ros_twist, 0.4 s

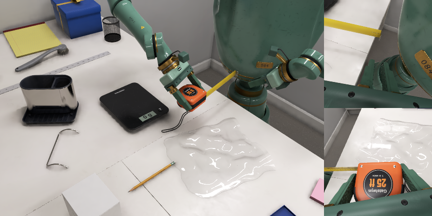R 354 -248 102, 31 65 -69, 91 -42 1, 88. L 226 -41 91, -44 -59 -68, -80 61 -1, 16. Camera 1116 -276 705, -76 -8 -65, -11 99 1

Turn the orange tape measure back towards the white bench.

right_twist: {linear: {x: 0.207, y: -0.118, z: 0.028}, angular: {x: 0.01, y: -0.01, z: -0.63}}
right_gripper: {position: 0.079}
left_twist: {linear: {x: 0.000, y: 0.000, z: 0.000}, angular: {x: 0.00, y: 0.00, z: 0.00}}
left_gripper: {position: 0.016}
